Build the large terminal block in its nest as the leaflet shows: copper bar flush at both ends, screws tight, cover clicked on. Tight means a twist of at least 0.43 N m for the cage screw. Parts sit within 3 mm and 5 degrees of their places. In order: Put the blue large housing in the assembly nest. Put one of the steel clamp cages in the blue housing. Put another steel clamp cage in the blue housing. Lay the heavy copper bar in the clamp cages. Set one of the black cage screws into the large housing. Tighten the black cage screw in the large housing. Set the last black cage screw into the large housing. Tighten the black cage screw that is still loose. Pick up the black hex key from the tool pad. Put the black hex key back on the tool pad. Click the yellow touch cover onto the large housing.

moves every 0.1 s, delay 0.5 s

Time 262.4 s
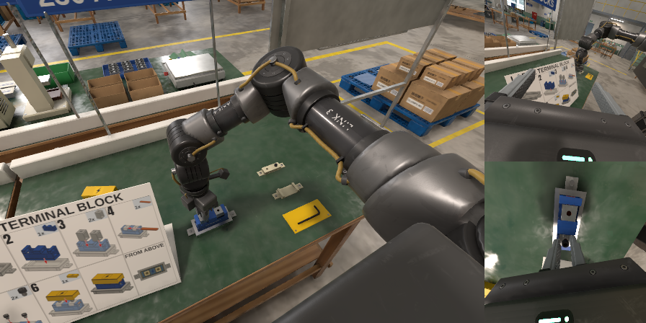C546 R472655344500600500585500448018e521551353 L371585262559510580581496442110e370595157 E471546

R501499501500441500500e502503501
R501500500499441500500
R500500500500441501500e502501501
R500500500500441501481
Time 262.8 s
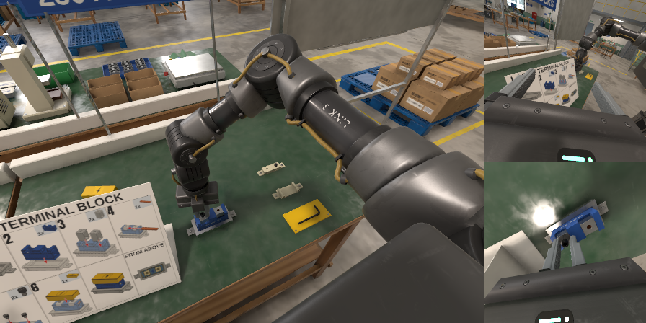C546 R472655344500600500594500535018e518546352 L371584263559510580581496442110e370595157 E471546

R500500500500460500500
R500499500500484500500
hold
R500500500500502500500
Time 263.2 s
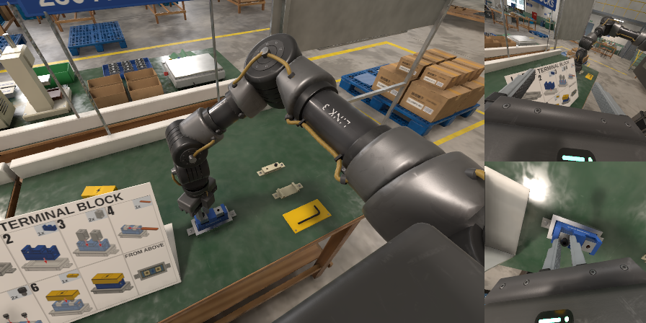C546 R472655344500600500532500595018e519547352 L371584262559510580581496442110e370595157 E471546

R500500500500521500500
R500500500500544500500
R500500501500556500500
R500500500500559500500
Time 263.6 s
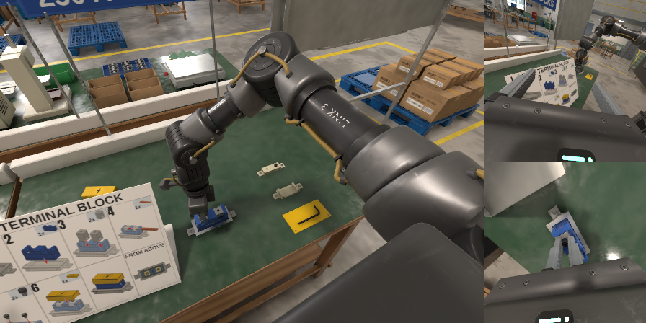C546 R472656344500600500485500599012e518546352 L371585262559510580581496442110e371595157 E471546

R501500500500560500500
R500500500500559500500
R500500501500559499500e505511501
R501500501500560500500
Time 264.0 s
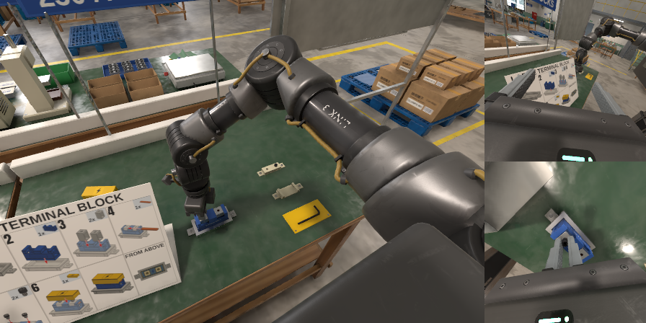C546 R472656344500600500528500596012e521550353 L371585263559510580581496442110e370595157 E471546

R501500500500561500500
R501500500500560499500
R501500501500560499500e502511500
R501500501500559500500e500504500
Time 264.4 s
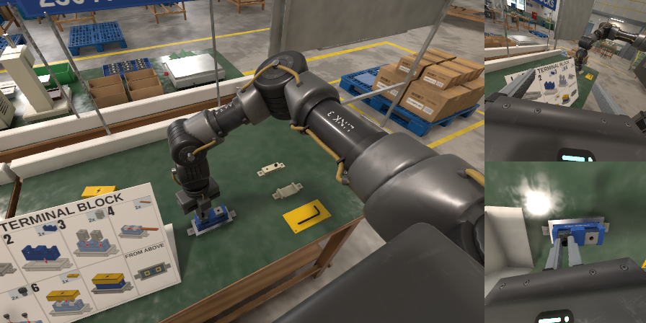C546 R472656344500600500592501539012e524556354 L371585262559510580581496442110e371595157 E471546

R501500500500561500500e499501500
R501500500500560499500e497497499
R501500500500560499500e497499499
R501500500500559500500e499502500
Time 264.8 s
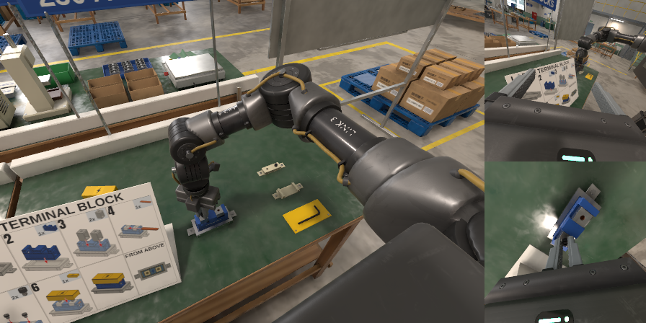C546 R472656344500600500588500452012e526562355 L371585262559510580581496442110e370595157 E471546

R502500500500560500500e501500501
R502500500500558500500
R501500500500539499500
R501500500500516499500
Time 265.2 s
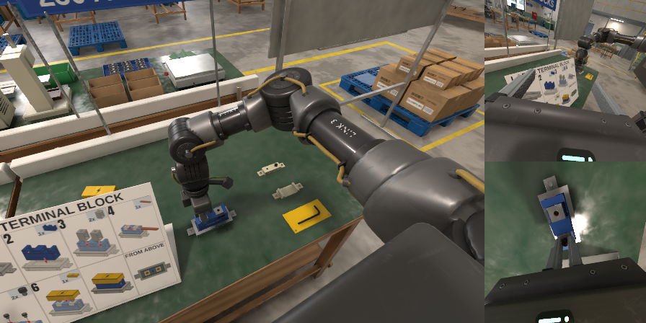C546 R472656344500600500516500401012e526562354 L371585262559510580581496442110e371595157 E471546

R501500500500503500500
hold
R501500500500500500510
R501500500500500500507
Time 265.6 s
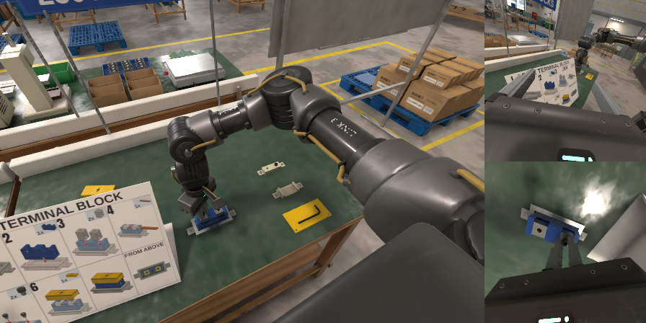C546 R472655344500600500437500422012e527563355 L371584263559510580581496442110e370595158 E471546

hold
hold
R500500500500498500500
R500500500500479500500
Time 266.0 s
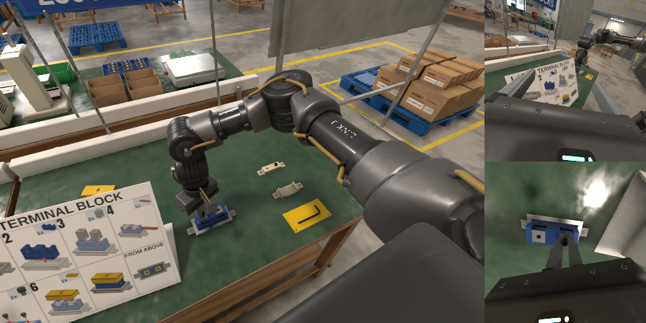C546 R472655344500600500432500427012e527563355 L371584263559510580581496442110e370595158 E471546

R500500500500456500500e494489499
R500499500500444500500
R500499500500440500500
R501501499500440500500e494486499
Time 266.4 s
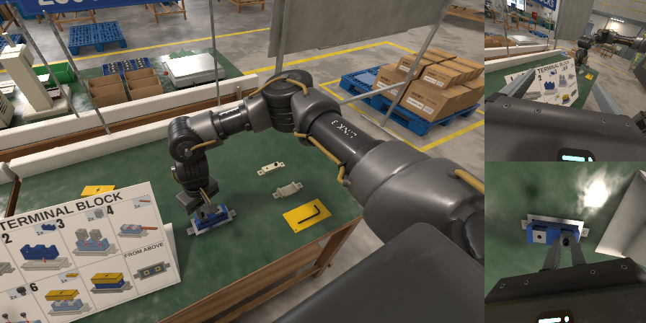C546 R472655344500600500432500427019e527563355 L371584262559510580581496442110e370595157 E471546

R500499500500440500500
R500499500500440500500
R500500500500441500500
R500500500500440501500e495486498
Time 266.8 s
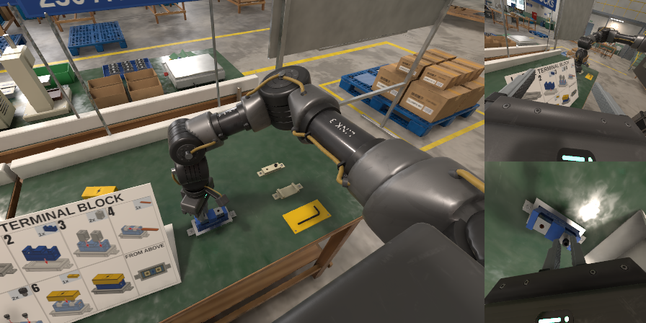C546 R472656344500600500490500401019e525560354 L371585263559510580581496441110e371595157 E471546

R500499500500440501500
R500499500500440500500
R500499501500440500500
R501501500500440500500e497494499
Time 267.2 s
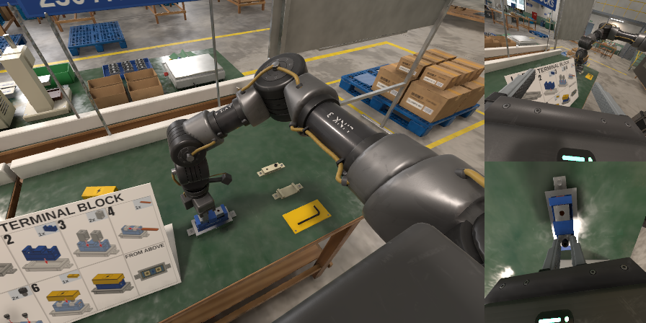C546 R472656344500600500571500430019e522554354 L371585263559510580581496442110e371595157 E471546

R500500500500440500500e499499500
R500500500500441500500
R501500500500440500500e500500500
R500499500500440501500
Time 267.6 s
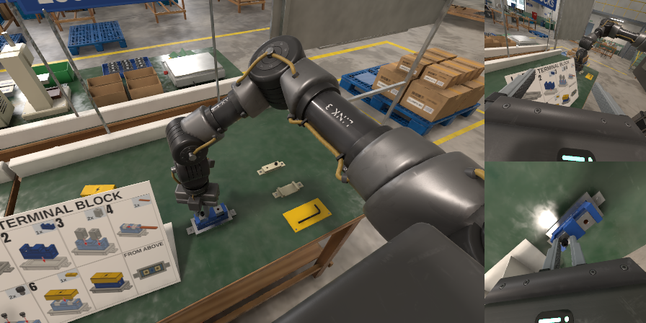C546 R472654344500600500599500512019e520546352 L371583262559510580581496442110e370595158 E471546

R500500500500443500481e500502500
R500500500500460500500
R501500500500484500500
hold
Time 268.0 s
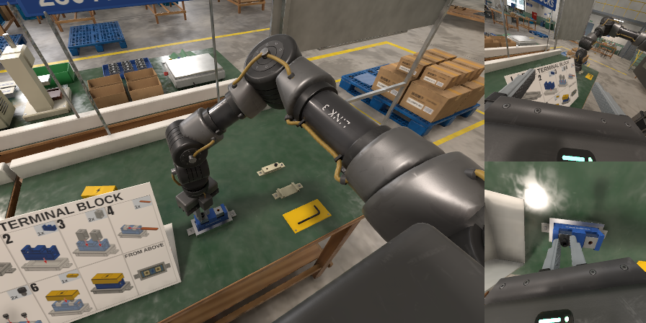C546 R472655344500600500552500586019e518547352 L371584262559510580581496442110e370595157 E471546

R501500500500502500500
R500500500500521500500
R500500500500544500500
R501500500500556500500
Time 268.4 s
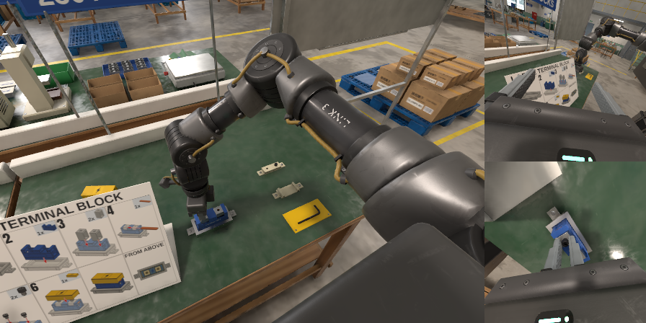C546 R472655344500600500486500599012e519546352 L371584262559510580581496442110e370595157 E471546

R501500501500559500500
R501500501500561500500
R501500500500560500500
R501500500500560500500e505512502
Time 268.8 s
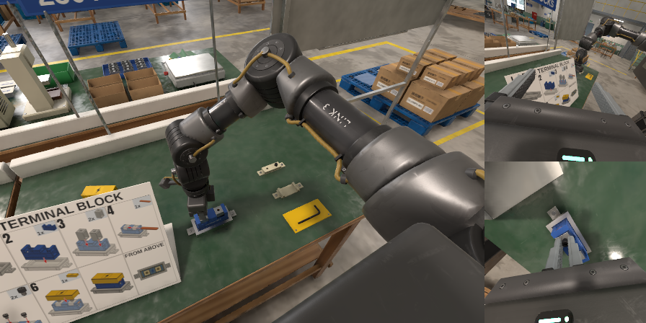C546 R472655344500600500507500600012e520549353 L371584263559510580581496442110e370595158 E471546

R501500500500559499500
R501500500500560499500
R501500500500559500500
R501500501500560500500e502508500
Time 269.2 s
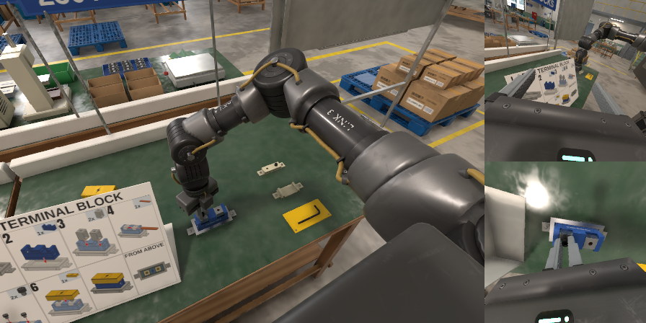C546 R472655344500600500582501557012e524556354 L371584262559510580581496442110e370595157 E471546

R501500501500560500500e500500500
R501500500500559499500e497499499
R501500500500559499500e496497499
R501500500500559500500
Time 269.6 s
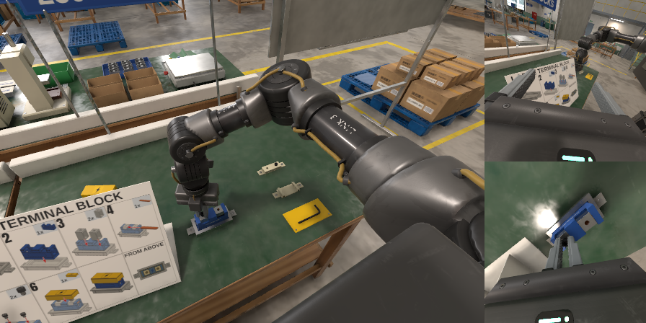C546 R472655344500600500596500472012e526561355 L371584262559510580581496442110e370595157 E471546

R501500500500560500500e500501500
R501500500500560500500e500499500
R501500500500559499500
R501500500500539499500
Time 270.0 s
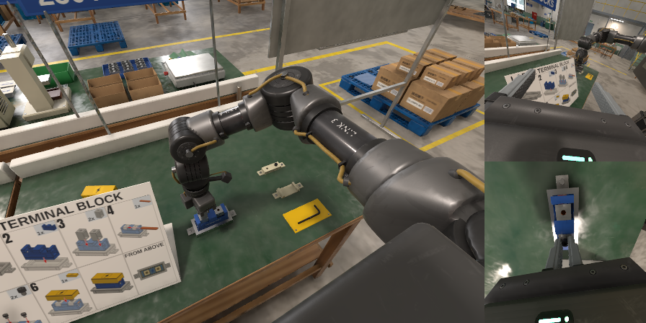C546 R472656344500600500538500408012e526562355 L371584263559510580581496442110e371595157 E471546

R501500500500516500500
hold
hold
R501500501500500500510
